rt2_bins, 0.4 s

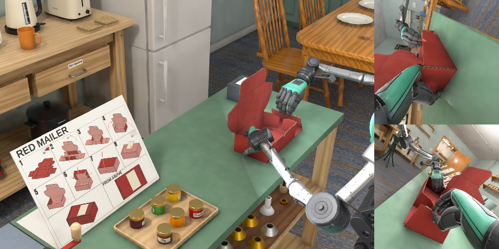R 507 -163 887, 4 44 -90, 8 90 44, 3, tips 16 43 119, 20 58 123, 4 64 123, -12 68 121, -28 70 109. L 547 100 837, 59 -12 -80, 3 99 -12, 5, tips 12 -37 123, 21 -56 123, 5 -58 124, -13 -60 121, -27 -62 109. Base. Camera -76 1454 1805, 47 -72 -50, -83 -55 1

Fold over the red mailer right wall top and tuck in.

0 127 117 124 79 133 132 164 126 108 133 129 136 131 128 131 130 128 128 128 128 128 128 128 128 128 128 128 128 254 128 128 128 128 128 128 128 128 128 128 128 128 128 128 128 128 128 128
